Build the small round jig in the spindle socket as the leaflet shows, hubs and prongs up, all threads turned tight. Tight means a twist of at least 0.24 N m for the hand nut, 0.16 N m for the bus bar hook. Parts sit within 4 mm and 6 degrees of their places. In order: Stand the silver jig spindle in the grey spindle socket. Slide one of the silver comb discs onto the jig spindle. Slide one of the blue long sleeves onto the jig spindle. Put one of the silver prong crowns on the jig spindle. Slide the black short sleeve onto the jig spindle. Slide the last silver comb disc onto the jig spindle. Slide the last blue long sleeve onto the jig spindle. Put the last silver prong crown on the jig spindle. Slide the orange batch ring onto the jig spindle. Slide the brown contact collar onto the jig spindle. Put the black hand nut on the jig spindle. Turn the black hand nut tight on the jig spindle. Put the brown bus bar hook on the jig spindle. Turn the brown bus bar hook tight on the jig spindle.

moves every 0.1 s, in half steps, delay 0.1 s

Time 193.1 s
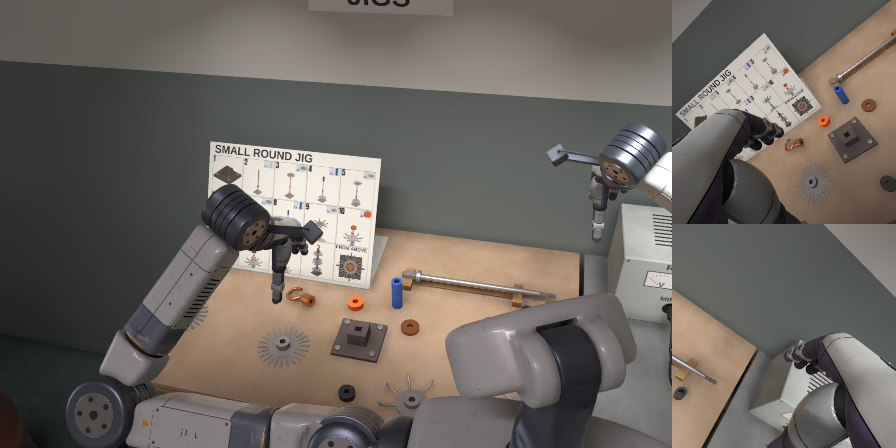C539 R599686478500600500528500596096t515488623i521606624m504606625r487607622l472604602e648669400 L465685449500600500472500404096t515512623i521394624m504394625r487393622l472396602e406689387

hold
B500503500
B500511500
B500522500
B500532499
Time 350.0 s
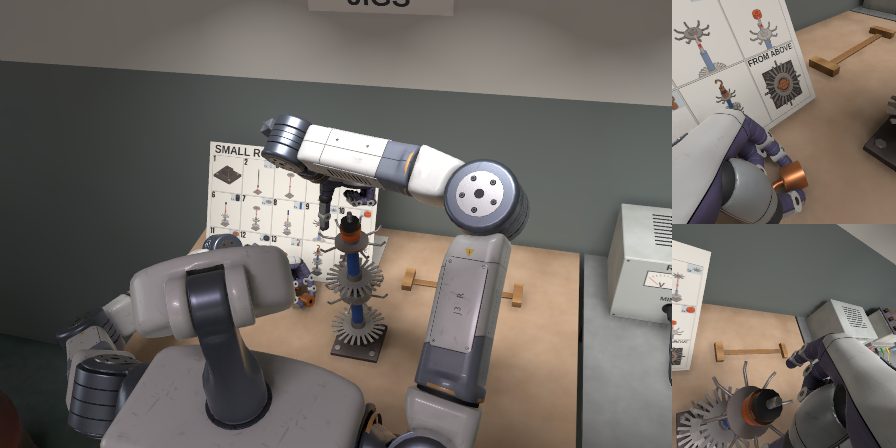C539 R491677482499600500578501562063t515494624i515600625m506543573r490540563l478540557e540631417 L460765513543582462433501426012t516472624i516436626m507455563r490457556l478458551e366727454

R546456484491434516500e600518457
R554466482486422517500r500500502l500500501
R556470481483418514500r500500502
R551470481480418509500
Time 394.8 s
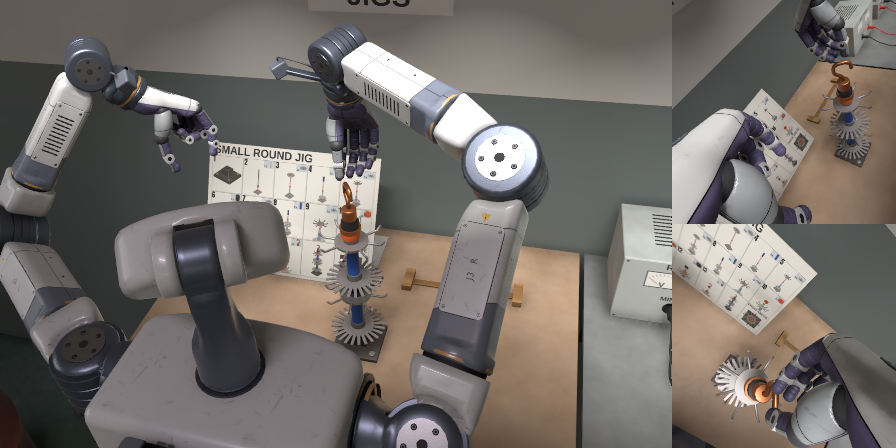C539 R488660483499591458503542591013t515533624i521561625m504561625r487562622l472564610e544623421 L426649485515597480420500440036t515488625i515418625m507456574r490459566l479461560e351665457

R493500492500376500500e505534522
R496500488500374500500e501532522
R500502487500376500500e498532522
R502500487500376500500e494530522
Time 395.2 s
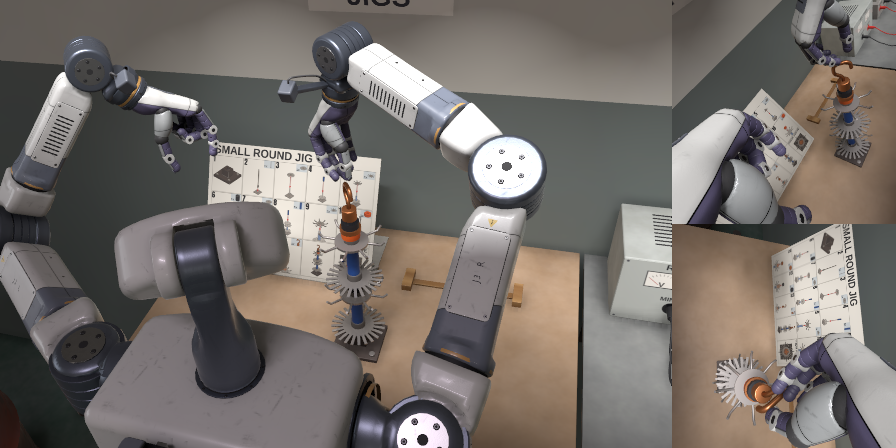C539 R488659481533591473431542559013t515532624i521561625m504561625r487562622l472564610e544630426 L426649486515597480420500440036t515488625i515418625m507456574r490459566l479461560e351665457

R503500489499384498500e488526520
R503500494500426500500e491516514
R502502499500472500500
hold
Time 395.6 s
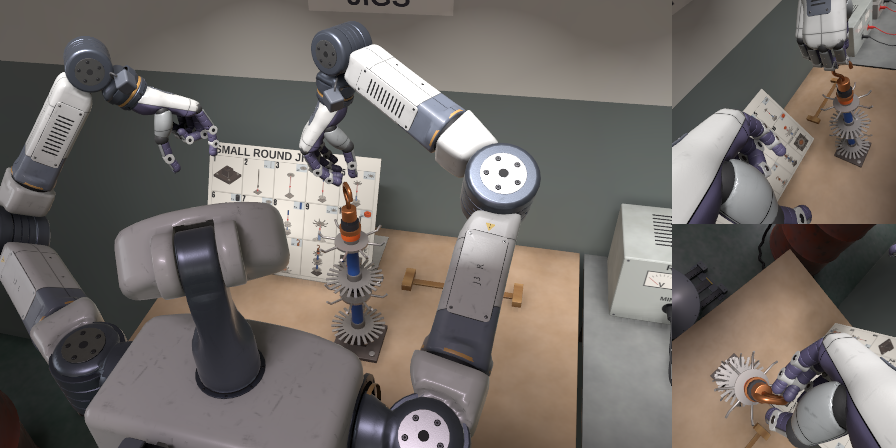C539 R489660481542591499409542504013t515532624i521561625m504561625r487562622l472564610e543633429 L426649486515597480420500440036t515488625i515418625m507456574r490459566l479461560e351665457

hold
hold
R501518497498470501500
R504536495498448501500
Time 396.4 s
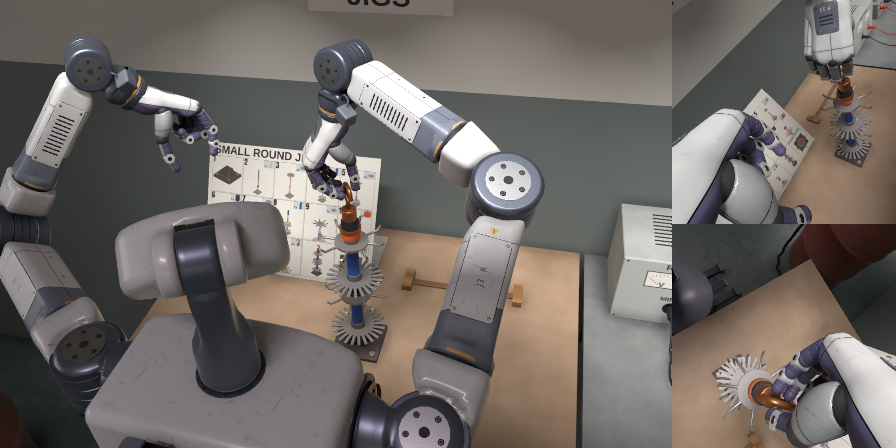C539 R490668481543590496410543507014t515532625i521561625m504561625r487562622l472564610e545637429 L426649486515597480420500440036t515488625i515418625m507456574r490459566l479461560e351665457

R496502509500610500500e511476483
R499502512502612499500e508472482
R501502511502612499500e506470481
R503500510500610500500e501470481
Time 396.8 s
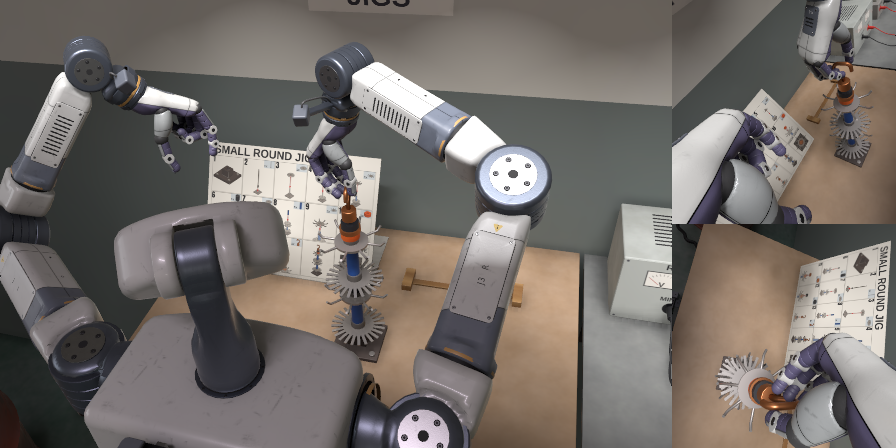C539 R489668481527590467443543570015t514531625i521561625m504561625r487563622l472564610e547631425 L426649486515597480420500440036t515488625i515418625m507456574r490459566l479461560e351665457

R503500510500610500500t501502499r500499499e497468481
R505500509502610499500t501503499e494468481
R508500507502612499500m499500499e490466481
R509500504500612500500t502503500e486468483
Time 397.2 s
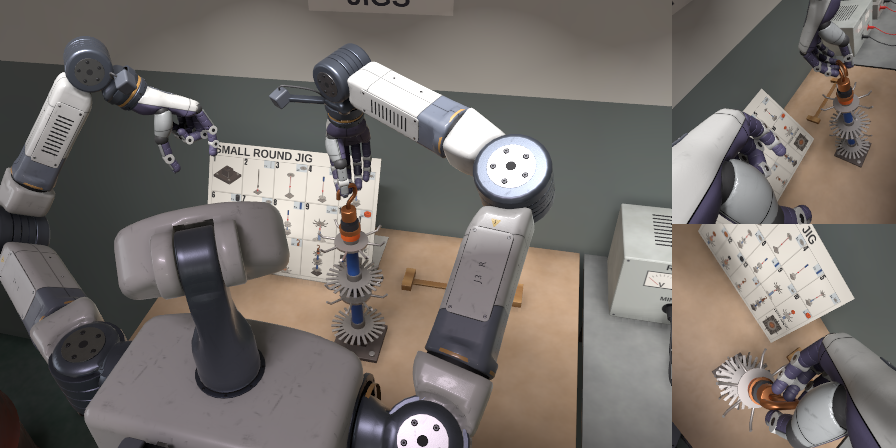C539 R489668483495590458511543590015t514531624i521561625m504561625r487562621l472564610e546624422 L426649486515597480420500440036t515488625i515418625m507456574r490459566l479461560e351665457

R509500504500612500500m499500500r501499500e481470485
R510500501500612500500e477470487
R511500499499612498500e475472488
R510500497499610498500t501503499e475476491
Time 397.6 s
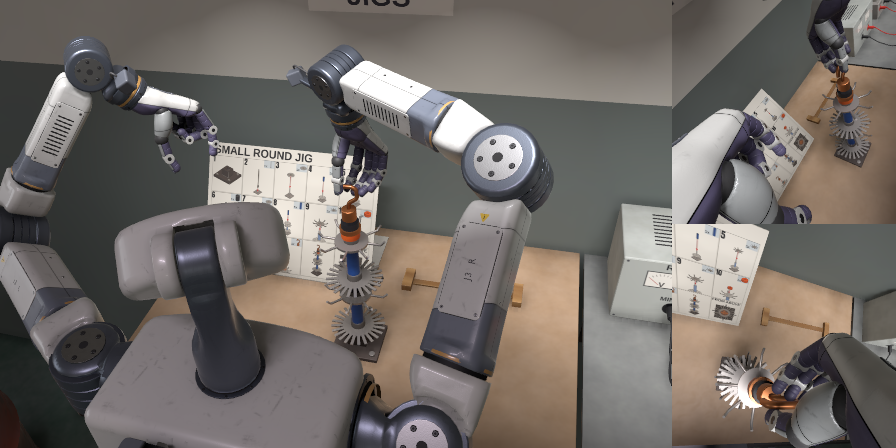C539 R490668484466590474572543554014t515532625i521561625m504562625r488562622l472564610e542618419 L426649485515597480420500440036t515488625i515418625m507456574r490459566l479461560e351665457

R509500495501612497500r500498500e472478495
R508500493502606499500m500499500e474480494
R506502494500588500500e478486496
R503498496500560500500
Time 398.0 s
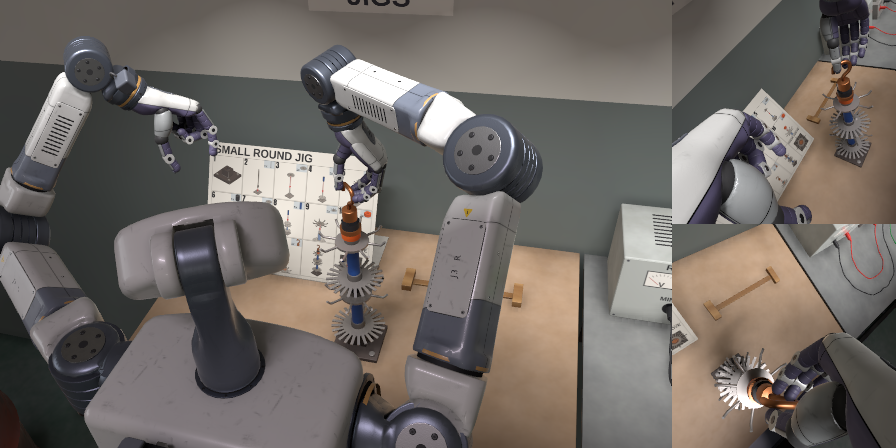C539 R491668484458591504590542491014t515532624i521561625m504561625r487562622l472564610e537614417 L426649485515597480420500440036t515488625i515418625m507456574r490459566l479461560e351665457

R501488502500512500500
R498474505500462500500
R497464506498418501500r501499499
R492464507498390501500t500499500e514508501
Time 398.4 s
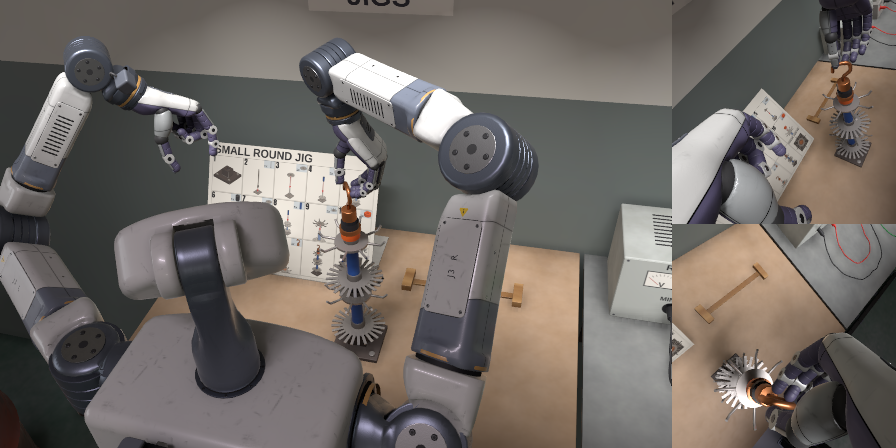C539 R490663484458591496590542508012t516534624i521561625m504561625r488561621l472564610e537615417 L426649486515597480420500440036t515488625i515418625m507456574r490459566l479461560e351665457

R489474506500378500500t499498501r500501500e518512504
R488486504500376500500e523520508
R488496502500376500500e525526512
R488498499501376502500e523528513
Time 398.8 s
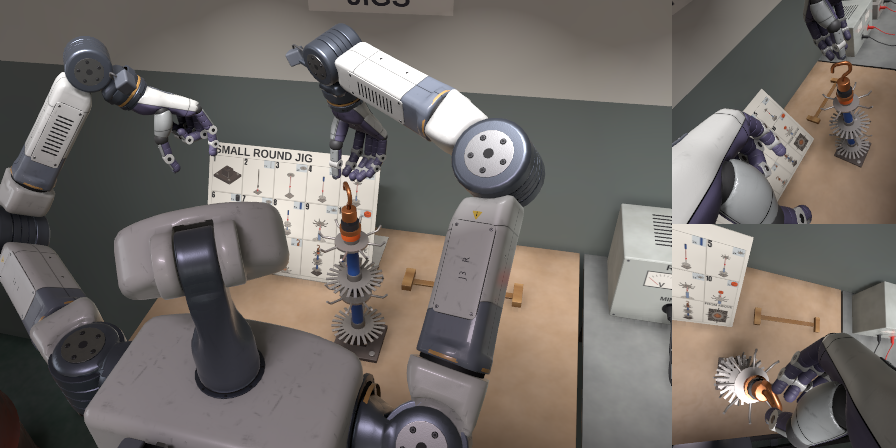C539 R489660484477590464550543575014t515532625i521561625m504561625r488561621l472564610e541618419 L426649485515597480420500440036t515488625i515418625m507456574r490459566l479461560e351665457

R490500494501378502500e520532516
R491500491500378500500e517534518
R491500491500376500500e510534522
R493500490500376500500e505534522
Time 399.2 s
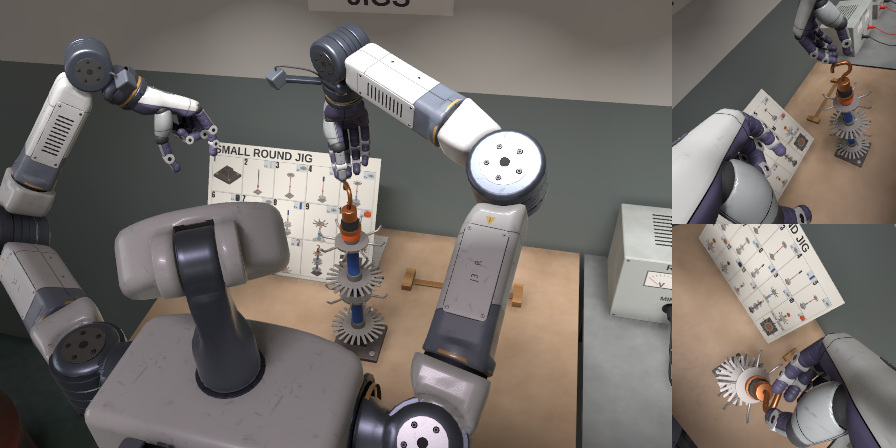C539 R488659482513590459472543586014t515532625i521561625m504561625r488561621l472564610e544625423 L426649485515597480420500440036t515488625i515418625m507456574r490459566l479461560e351665457

R496502488498376501500e502534520
R501502488498378501500e497532520
R502500487499376503500e493530520
R503500489501380502500e490526519
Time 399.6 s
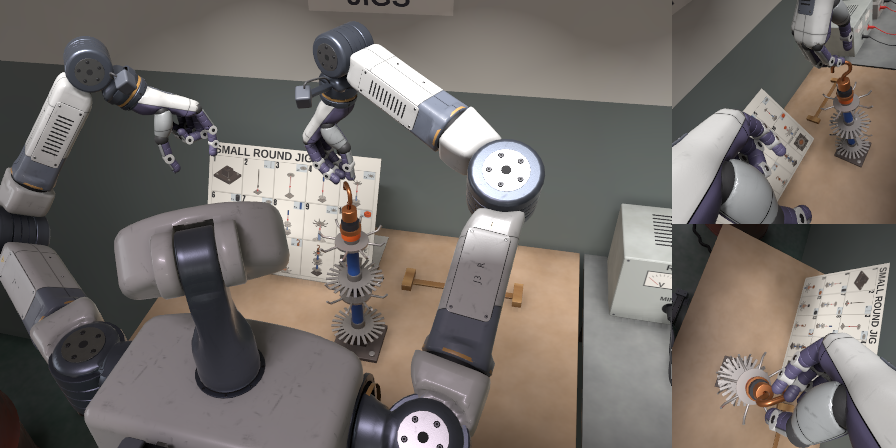C539 R489660481540590485415543532014t515532625i521561625m504561625r488561621l472564610e544632427 L426649486515597480420500440036t515488625i515418625m507456574r490459566l479461560e351665457

R505500493500402500500e490520515
R504500495500430500500e491512512
R503500496500460500500
hold
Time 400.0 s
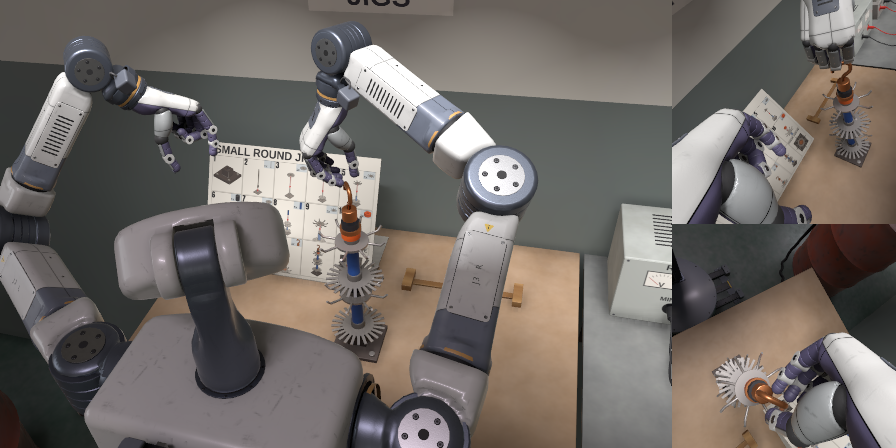C539 R490660480541591508411542483014t515532625i521561625m504561625r488561621l472564610e542635430 L426649486515597480420500440036t515488625i515418625m507456574r490459566l479461560e351665457

hold
hold
R497514506500504500500
R496528509500508500500
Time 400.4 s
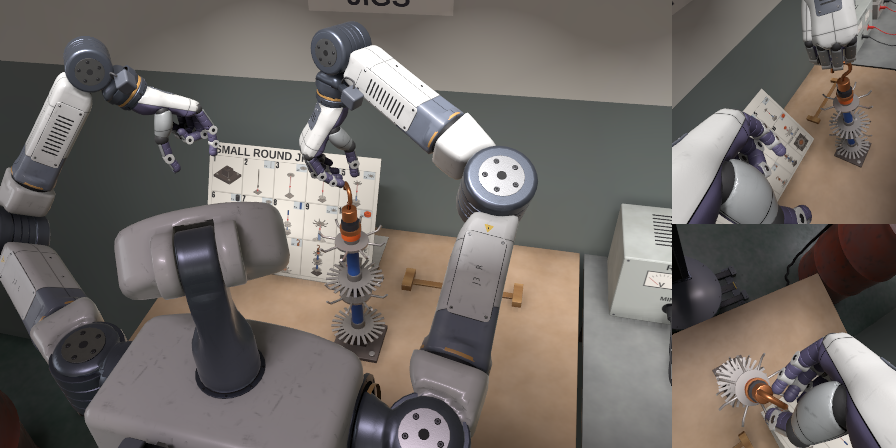C539 R490661481542591508411542483014t515532625i521561625m504561625r488561621l472564610e542635430 L426649485515597480420500440036t515488625i515418625m507456574r490459566l479461560e351665457

R497534506500510500500
R497530504500514500500
R499522503500528500500
R500516504500548500500
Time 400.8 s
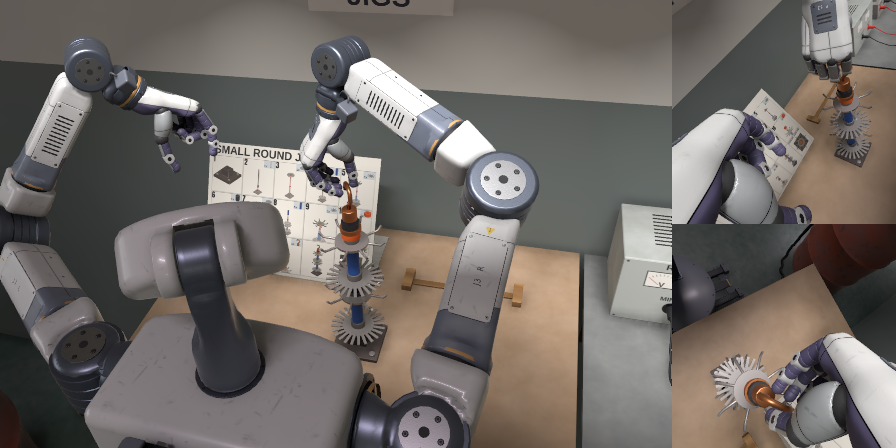C539 R489667482542591502410542495014t515532625i521561625m504561625r488561621l472564610e544638431 L426649486515597480420500440036t515488625i515418625m507456574r490459566l479461560e351665457

R499508507500574500500e512486489
R499504510500594500500e511476483
R500502509500604500500e510472481
R502500508500608500500t501501499e510474481
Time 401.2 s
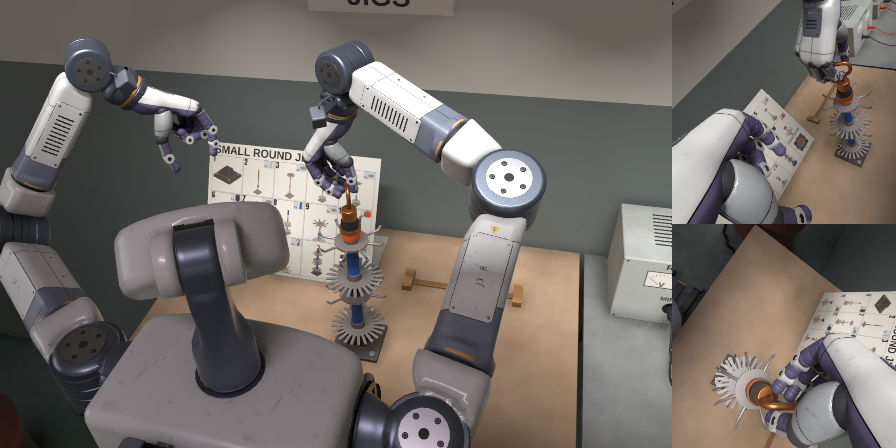C539 R489668482536590476424543549015t514531625i521561625m504561625r488561621l472564610e546634428 L426649485515597480420500440036t515488625i515418625m507456574r490459566l479461560e351665457

R505500509502608499500m501500500e507472480
R507500508502606499500t502502499e503470480
R508500507500608500500t502503499e500468479
R509500504500608500500e497468481
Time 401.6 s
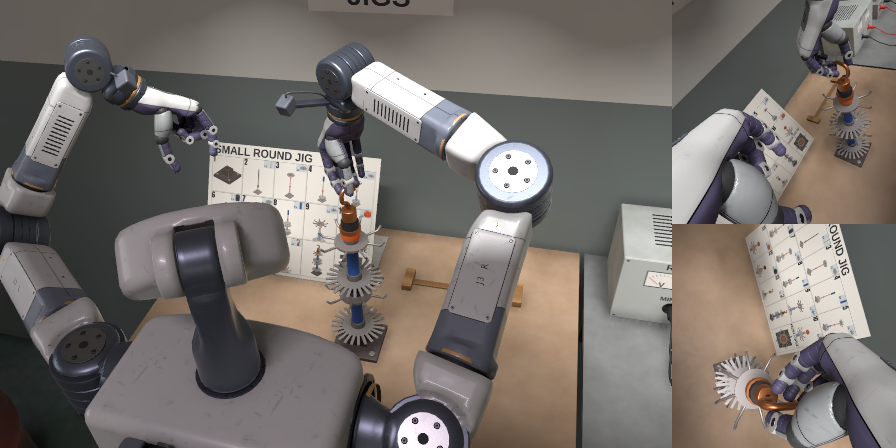C539 R489668483509590458480543588015t514531624i521561625m505562625r488561621l472564610e547628424 L426649486515597480420500440036t515488625i515418625m507456574r490459566l479461560e351665457

R511500503500608500500e493468483
R510500501502604499500t502503500m499500500e489470483
R507500501502586499500e487476489
R504500500500564500500
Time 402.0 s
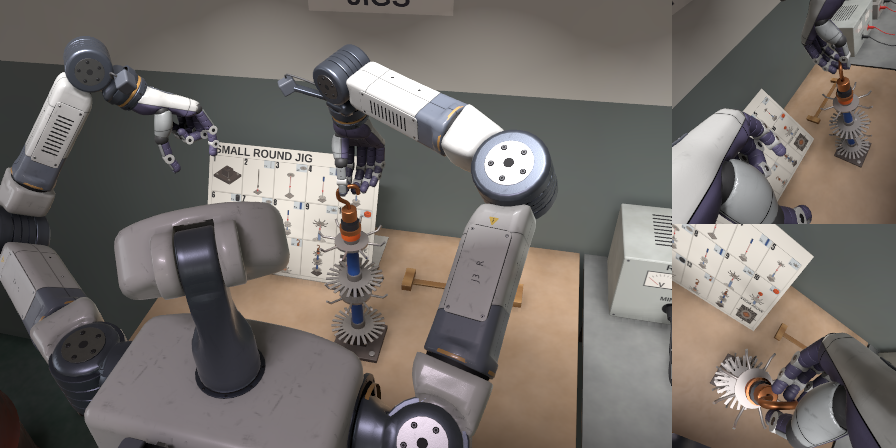C539 R490668484480591463544542580014t515532624i521561625m504562625r488561621l472564610e545622420 L426649485515597480420500440036t515488625i515418625m507456574r490459566l479461560e351665457

R503500501498544501500
R503502501499530498500
R502500499499524498500m500499499
R502500499500522500500
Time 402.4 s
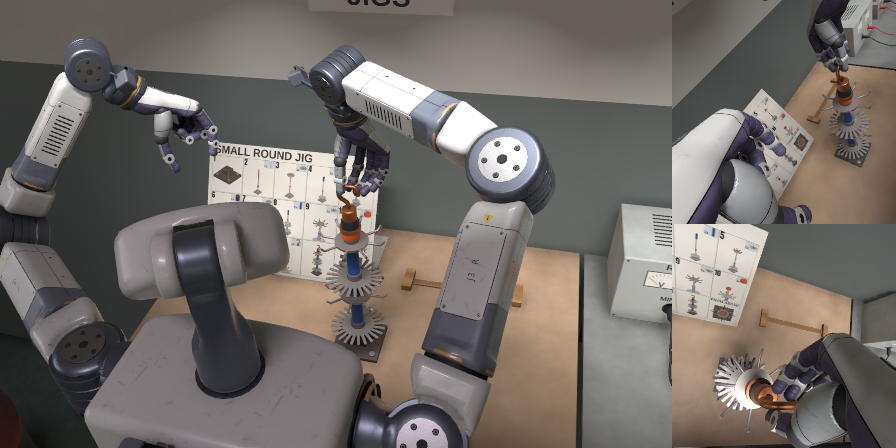C539 R490668484471591469563542565015t515532625i521561625m504562625r488562621l472564610e544621420 L426649485515597480420500440036t515488625i515418625m507456574r490459566l479461560e351665457

R502500499500522500500t502503499
R504500498500522500500m500498500
R502500499500524500500e493490495
R502500499500524500500t503504499m500497500
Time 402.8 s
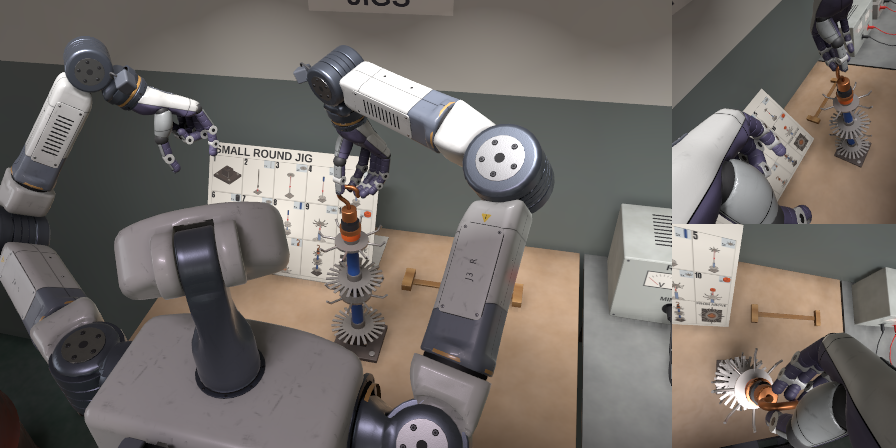C539 R490668484466591475573542554016t514531625i521561625m504562625r488562621l472564610e543620419 L426649486515597480420500440036t515488625i515418625m507456574r490459566l479461560e351665457

R502500499500524500500t504505499
R502500499500522500500
R502500499498516501500t505506499
R501500497498512501500
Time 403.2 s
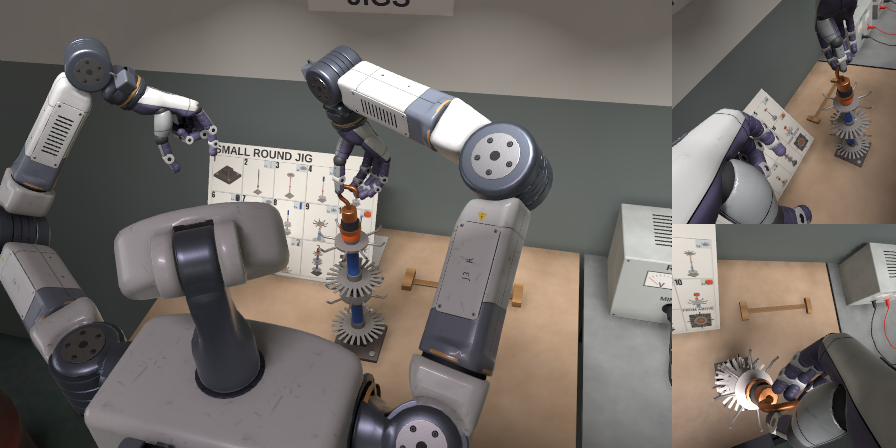C539 R491668484463591480580542543016t513530625i521561625m504563626r488562622l472564610e542619419 L426649485515597480420500440036t515488625i515418625m507456574r490459566l479461560e351665457

R500500500500510500500t505507499m499496499
R500500500500508500500t506507498
R500500500500508500500t506508498
R501502497499508498500t507508498m500496498
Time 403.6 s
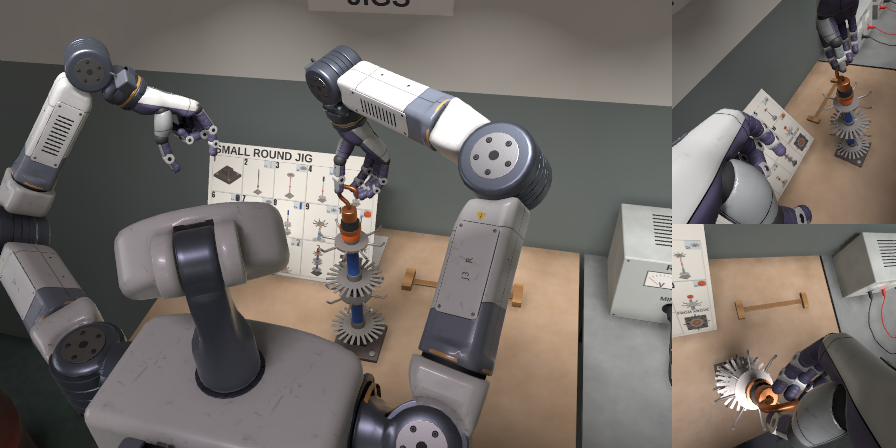C539 R491668484462591482582542538016t513530625i521561625m504563626r488562622l472564610e542618419 L426649485515597480420500440036t515488625i515418625m507456574r490459566l479461560e351665457

R501500497499508498500t507509498
R500500500498510501500
R500500500498510501500t508509498m500495498
R502500499500510500500t508510498
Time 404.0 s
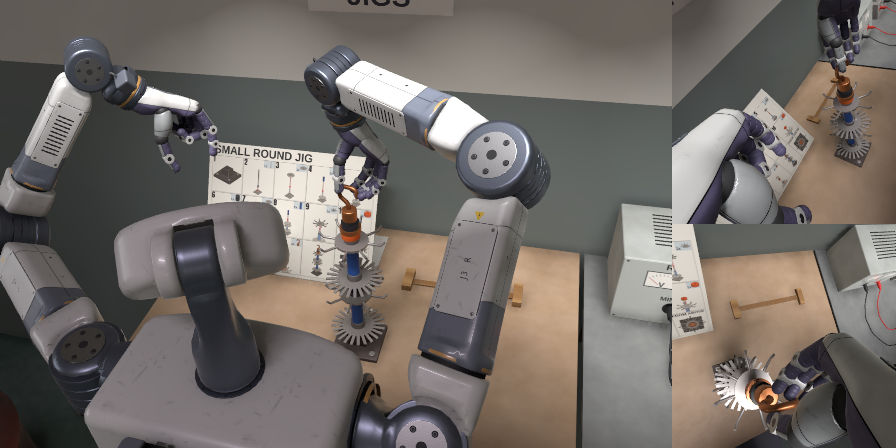C539 R491668484461591484584542533016t513530625i521561625m504563625r488562622l472564610e541618419 L426649485515597480420500440036t515488625i515418625m507456574r490459566l479461560e351665457

R502500499500508500500r499500500
R502500499498508501500t509510498
R502500499498510501500t509510497m499494498
R500500500500498500500t509511497r501500500
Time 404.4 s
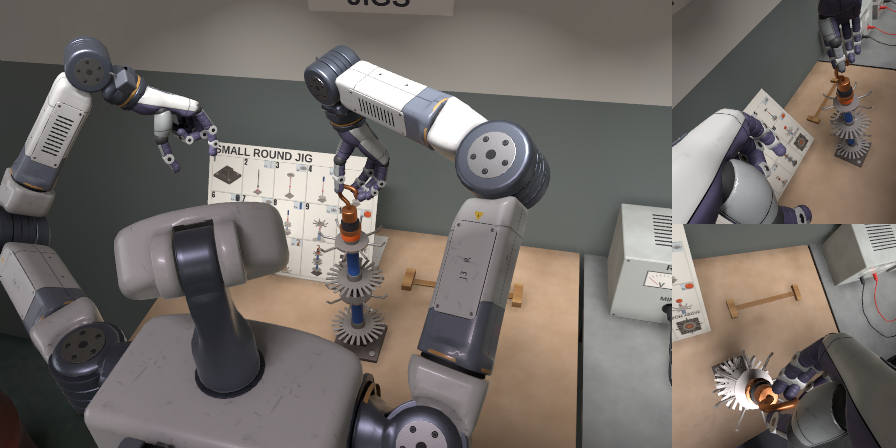C539 R491668484460591486586542529016t513531625i521561625m505563625r487562622l472564610e541618419 L426649486515597480420500440036t515488625i515418625m507456574r490459566l479461560e351665457

Rr501500500
Rt509511497
Rt509511497m499493498
hold
R500500500500498500500t509501498i500510500m499504499r500506500l500509500
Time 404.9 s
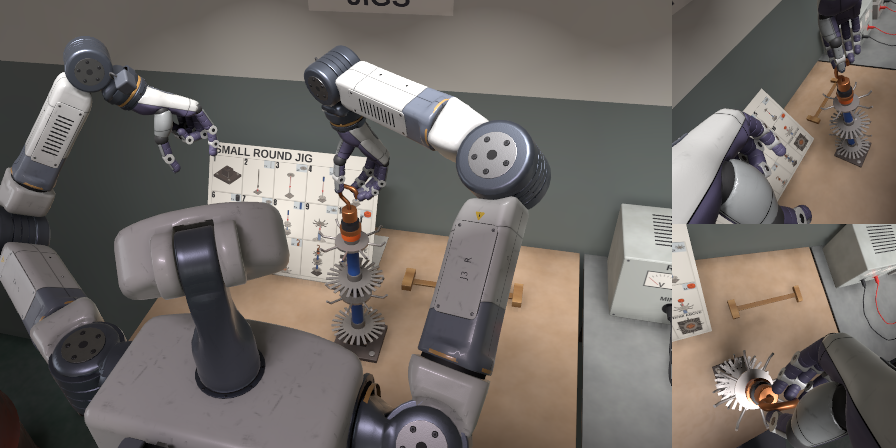C539 R491668484461591485585542532015t514531624i521561625m504563625r488562622l472564610e542618419 L426649486515597480420500440036t515488625i515418625m507456574r490459566l479461560e351665457

R500500500500490500500t510487499i500521500m499513499r500523500l501515500
R498500501500478500500t510483499m499516499r500524499l500515500
R497502504498460501500t503483499i500512500m500518499r500515499l500511499
R496500505498444501500t494490500m501509500r500503500l500507499
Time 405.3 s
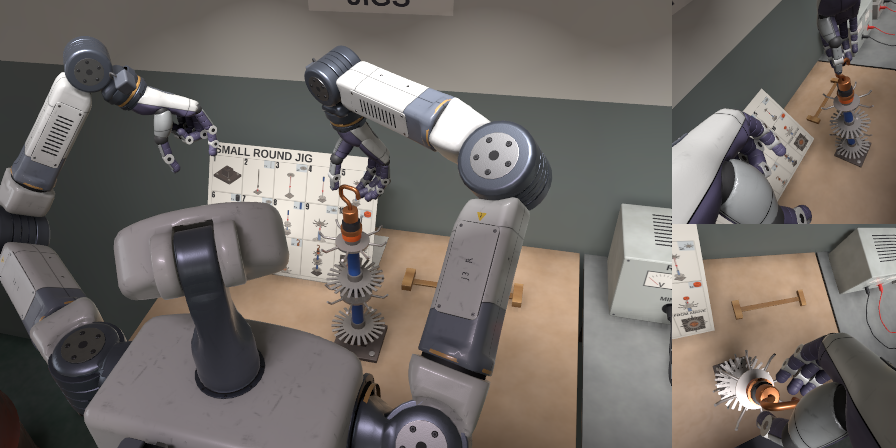C539 R491668483463591481581542542045t524518624i521580625m503576624r487583621l473579610e543619419 L426649485515597480420500440036t515488625i515418625m507456574r490459566l479461560e351665457

R496500505500436500500t492495501m501504501e511512503
R496484502500442500500t493498501m501500501l500502500
R499444498500460500500r500499500
R513422491505472502500
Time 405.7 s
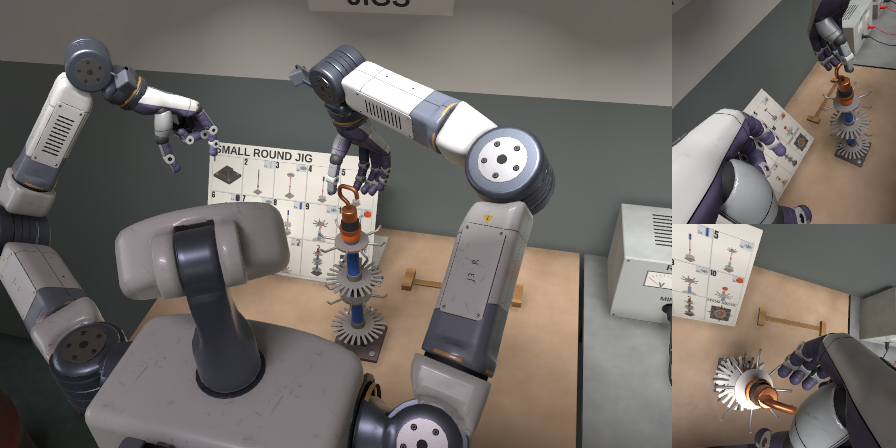C539 R490666484474590466556543571056t516511624i521582625m504583625r487584622l473585609e544621420 L426649486515597480420500440036t515488625i515418625m507456574r490459566l479461560e351665457

R539438472517464507500
R568466457525452512500e609506432
R587484446530444513500e628526417
R590492444530442513500e628548413
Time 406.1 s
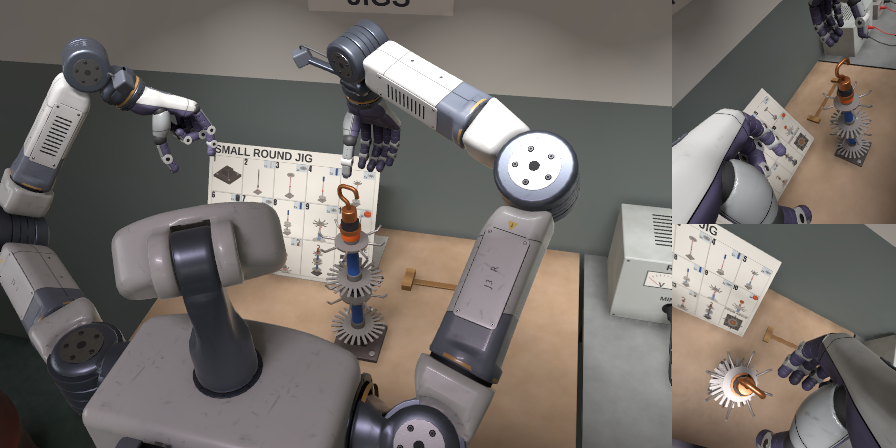C539 R500654478478593472531534589056t516511624i521582625m504583625r487583622l473585609e562621407 L425649486515597480420500440036t515488625i515418625m507456574r490459566l479461560e351665457

R589496445530442513500e619566413
R583496448530444513500e605574412
R582496449530446513500e588578414
R573496454525452512500
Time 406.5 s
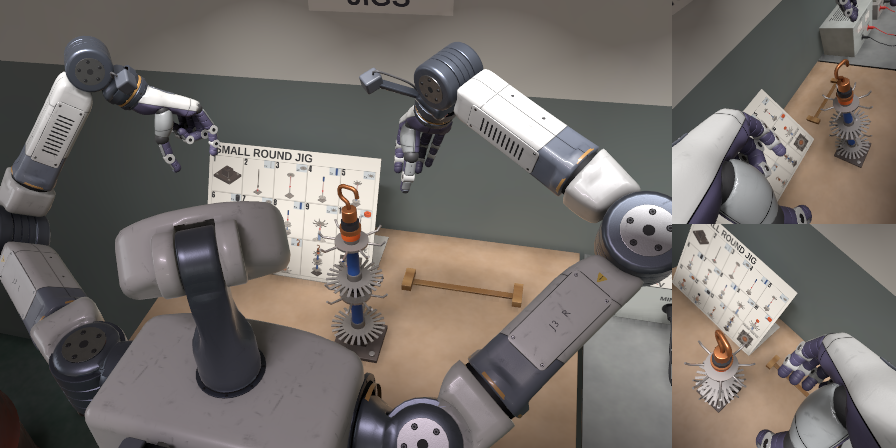C539 R518654467478596485489513599056t515511624i521582625m504583625r487583622l473585609e584636389 L426649486515597480420500440036t515488625i515418625m507456574r490459566l479461560e351665457

R554496466518464508500
R531498481512478505500
R511500494
R500500500500498500500
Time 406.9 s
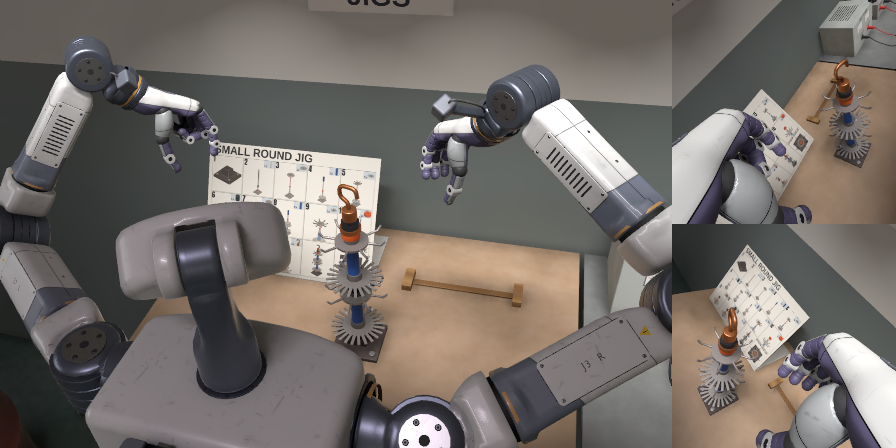C539 R528653461476597492467499594056t515511624i521582625m504583625r487583622l473585609e590644381 L426649485515597480420500440036t515488625i515418625m507456574r490459566l479461560e351665457

R498500501
hold
hold
hold
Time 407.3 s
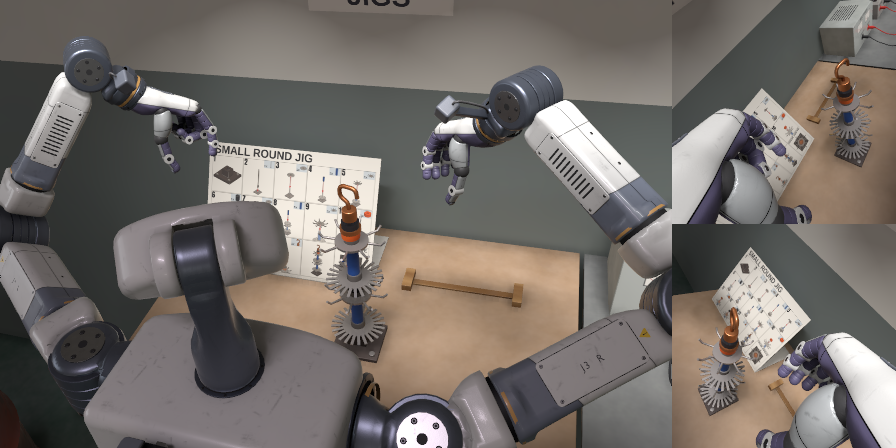C539 R528653461476597492466500594056t515511624i521582625m504583625r487583622l473585609e590644381 L426649485515597480420500440036t515488625i515418625m507456574r490459566l479461560e351665457

hold
hold
hold
hold
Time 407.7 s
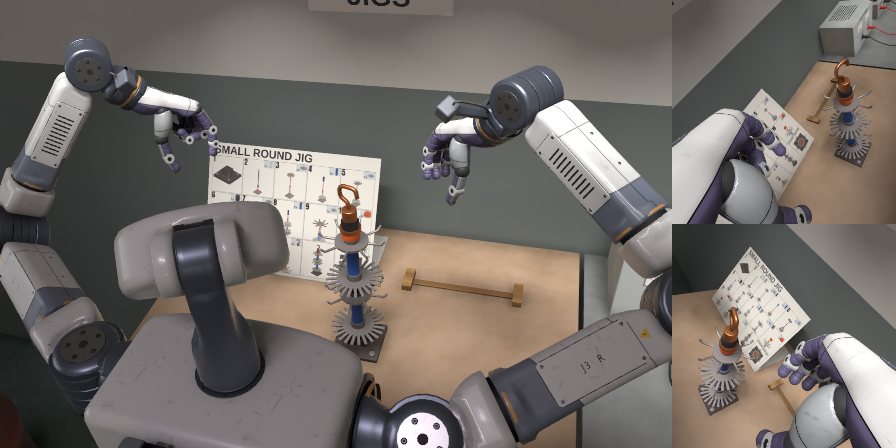C539 R528653461476597491466500594056t515511624i521582625m504583625r487583622l473585609e590644381 L426649486515597480420500440036t515488625i515418625m507456574r490459566l479461560e351665457

hold
hold
hold
hold
